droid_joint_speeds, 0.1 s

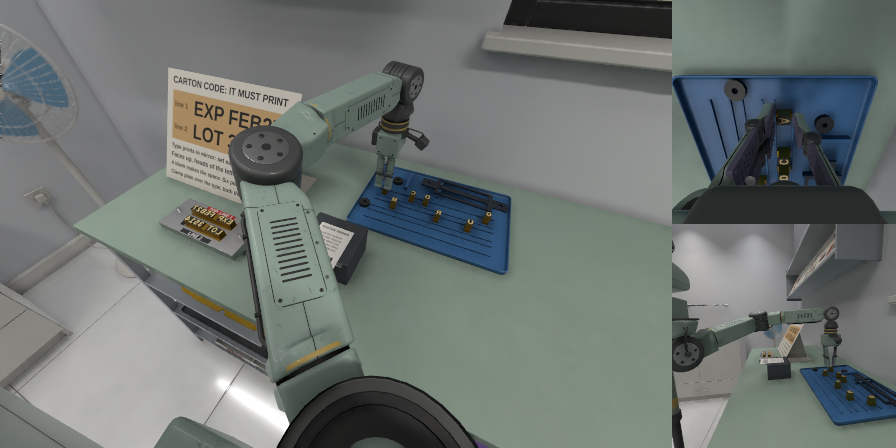R joints -46 105 93 71 75 92 71, 834 110 873, 0 0 -100, 100 -9 0, 24. Torso joints 589. Base. Head 21 46. Camera 231 28 1319, 64 24 -73, 35 -94 0

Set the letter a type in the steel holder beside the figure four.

[-0.01, -0.04, 0.02, 0.05, 0.03, -0.04, -0.03, 0.80, 0.000, 0.000, 0.000, 0.00, 0.00, 0.00]
